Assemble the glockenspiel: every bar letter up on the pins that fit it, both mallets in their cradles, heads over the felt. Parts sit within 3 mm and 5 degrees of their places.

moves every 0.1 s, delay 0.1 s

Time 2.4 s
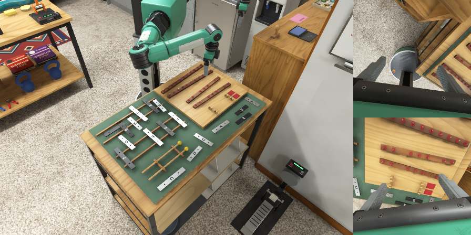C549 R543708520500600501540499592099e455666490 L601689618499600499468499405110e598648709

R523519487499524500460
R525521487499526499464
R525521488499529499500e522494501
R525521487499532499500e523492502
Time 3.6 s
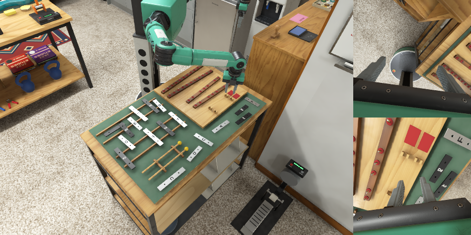C549 R575735502499600500596501473034e483662493 L601689617499600499467499405110e598648709

R526519486499528499500
R527517486500525499500
R527516487500522499500
R525513488499517499500
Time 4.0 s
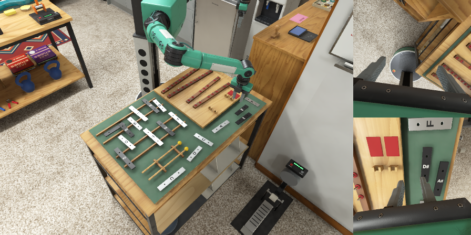C549 R587743495499600500578501437034e495665496 L601689617499600499467499405110e598648709

R520510490499512499500
R511504495
R503500499
R500498501
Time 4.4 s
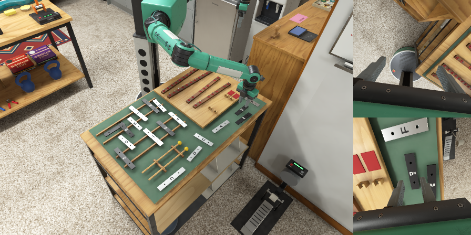C549 R594747491500600500568500426034e504668499 L601689617499600499467499405110e598648709

R499498501500500500500
hold
R500500501
R500505501
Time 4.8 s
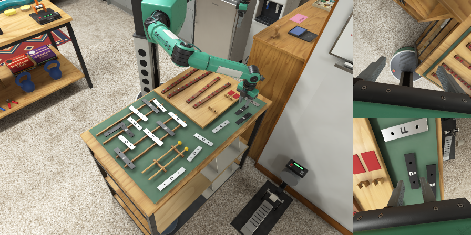C549 R594747491500600500568500426034e504668499 L601689617499600499467499405110e598648709

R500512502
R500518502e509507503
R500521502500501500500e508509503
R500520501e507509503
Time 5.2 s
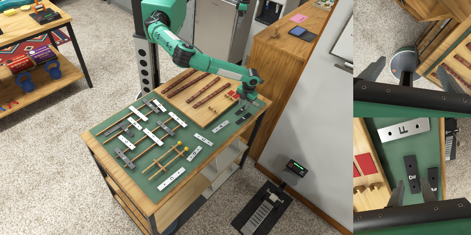C549 R594753491500600500568500426034e506670499 L600689617499600499467499405110e598648709

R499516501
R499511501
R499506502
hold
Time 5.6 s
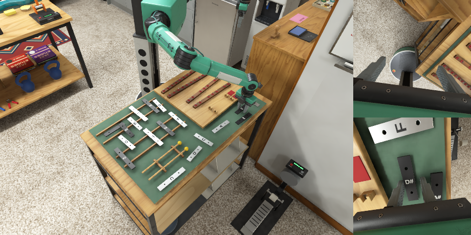C549 R594760491500600500567501426034e508673500 L600689617499600499467499405110e598648709

hold
hold
R500494501
R500486501
R500475501
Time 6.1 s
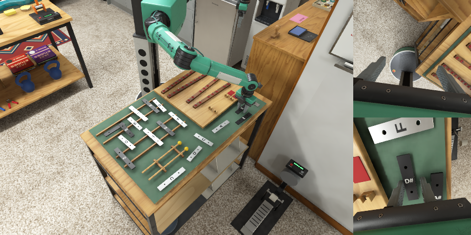C549 R594759491500600500567500426034e508673500 L601689617499600499467499405110e598648709

R499468503
R500473506500499500500
R501482509
R501492507
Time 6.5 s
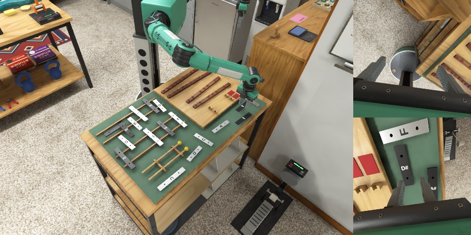C549 R595750492500600500567500426034e506669499 L600689617499600499467499405110e598648709

hold
hold
hold
hold
hold
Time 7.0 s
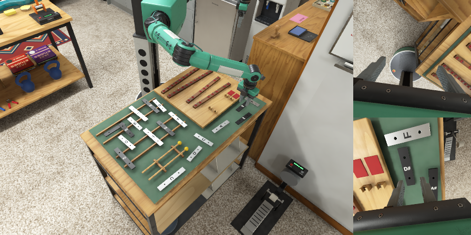C549 R595747494500600500568500426034e506668499 L600689617499600499467499405110e598648709

R499498502
R499497503
hold
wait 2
R501500505
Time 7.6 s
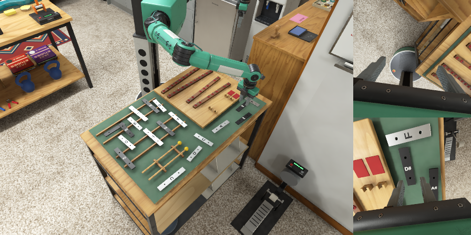C549 R595747494500600500568500426034e506668499 L600689617499600499467499405110e598648709

R502502509499499500500
R504507512
R504512513500499500500
R502519510
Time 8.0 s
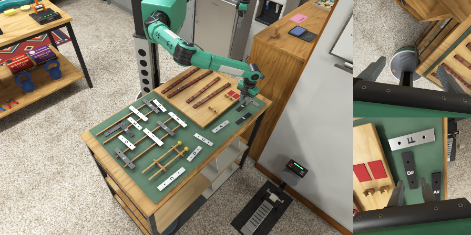C549 R596749498500600500568500427034e507668500 L600689617499600499467499405110e598648709

R500523505500499499500e509509503
R499522502
R500515501
R499508501
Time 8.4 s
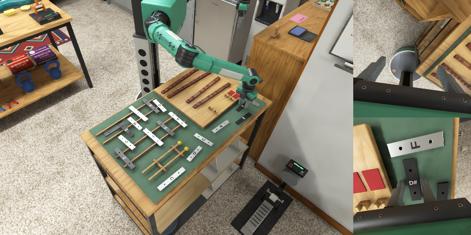C549 R597758499500600500569500428034e510671501 L601689617499600499467499405110e598648709

hold
hold
R499499501500500500481
hold
hold
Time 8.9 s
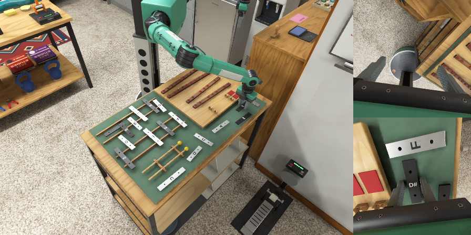C549 R597760499500600500569500428030e510672501 L600689617499600499467499405110e598648709

hold
R499494501
R500485501
R496473501500502500500
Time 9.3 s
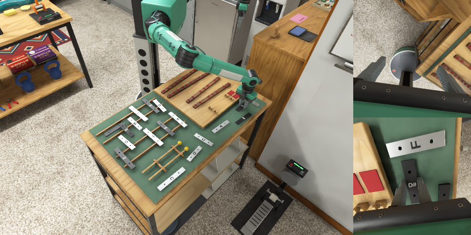C549 R597759499500600500569500428023e510672501 L601689617499600499467499405110e598648709

R488461502500507500500
R475460501499513500500
R461472501499519500500
R451486501500525501500
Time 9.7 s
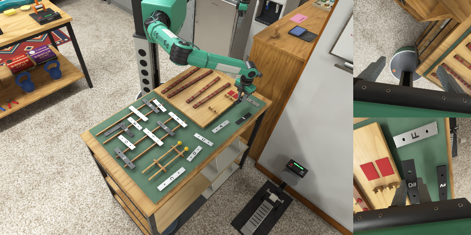C549 R590745499501600499559499419023e502666498 L601689617499600499467499405110e598647709

R447494500501529501500e453506485
R446497500500533501500
R446498501500537501500
R446499502500538501500e450516492
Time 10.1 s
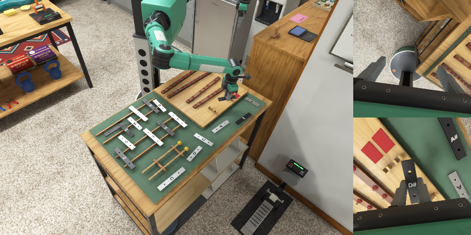C549 R568742499500600499518499402023e481666492 L600689617499600499467499405110e598648709

R446499502500538501500e449520495
R445500501500538501500e447519498
R447499501500535500500
R447500501500531500500
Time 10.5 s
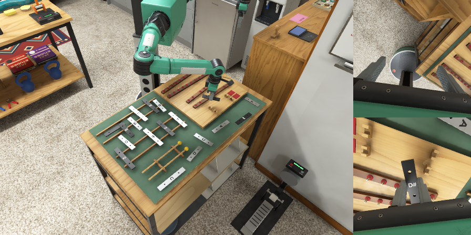C549 R545743500499600500464500407023e457674489 L600689617499600499467499405110e598648709

R446502501500528501500
R452503501500522501500
R463503501500516501500
R476503501500510501500
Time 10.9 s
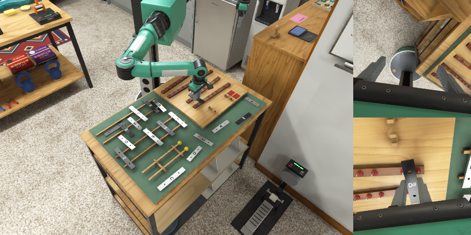C549 R525744500500600500433500426023e435683493 L600689617499600499467499405110e598648709

R489501501
hold
hold
hold
